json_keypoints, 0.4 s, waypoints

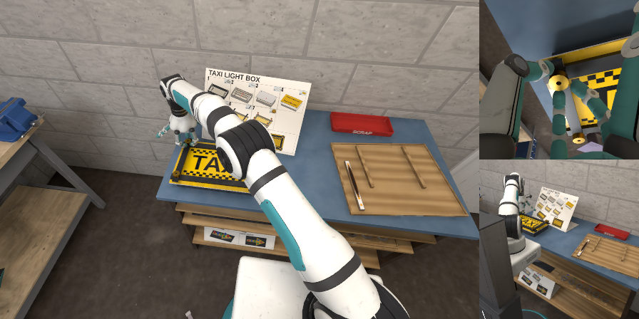R 609 493 88, 0 0 -100, -93 -36 0, 31, tips 0 -24 147, 110 -35 132, 14 19 147, -14 19 146, -112 -37 130. Base. Head 8 53. Camera 16 200 796, 59 8 -80, 14 -99 0
{"arm": {"points": [609.7, 493.4, 208.0, 633.4, 502.5, 87.9, 585.5, 484.2, 88.0], "thumb": [0.0, -23.9, 146.8], "index": [109.9, -35.5, 132.0], "middle": [13.8, 19.0, 146.7], "ring": [-13.9, 19.0, 146.4], "little": [-112.4, -36.7, 129.6]}, "base": [0.0, 0.0, 0.000], "head": [0.140, 0.926]}

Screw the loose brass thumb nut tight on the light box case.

{"arm": {"points": [608.9, 494.5, 207.8, 629.3, 501.8, 87.9, 589.9, 487.2, 87.7], "thumb": [0.0, -18.7, 146.7], "index": [113.5, -36.5, 128.3], "middle": [10.8, 14.9, 146.7], "ring": [-10.9, 15.0, 146.4], "little": [-112.7, -36.8, 129.5]}, "base": [0.1, -0.1, 0.000], "head": [0.138, 0.926]}
